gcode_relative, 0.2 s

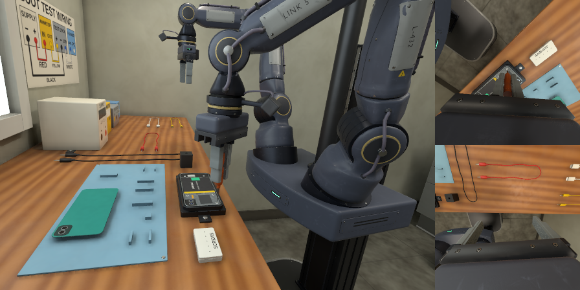R 362 -361 1070, 0 0 -100, 0 -100 0, 110. L 394 166 903, 0 0 -100, 81 59 0, 13. Camera 550 571 1085, -33 -90 -27, -94 32 7

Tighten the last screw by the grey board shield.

T2 G91 G1 X0.1 Y-0.7 Z0.2 A0.1 B0.0 C25.7 S0.4
